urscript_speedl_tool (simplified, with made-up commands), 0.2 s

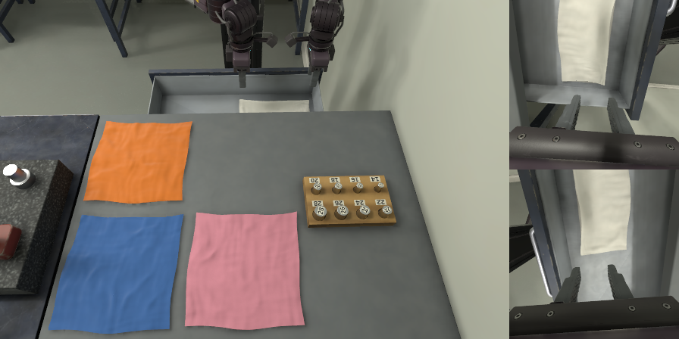R -33 708 730, 0 100 0, 2 0 -100, 41. L 187 708 734, 0 100 0, -2 0 100, 41. Base. Camera 1626, 1 87 49, 100 -1 0

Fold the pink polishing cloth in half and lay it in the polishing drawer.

right: speedl(in_tool([0.000, 0.033, -0.077, 0.00, 0.01, -0.04]), a=5)
right: rq_move(151)
left: speedl(in_tool([0.003, -0.030, -0.078, 0.00, 0.00, 0.00]), a=5)
left: rq_move(151)
set_base([0.000, 0.000, 0.00])
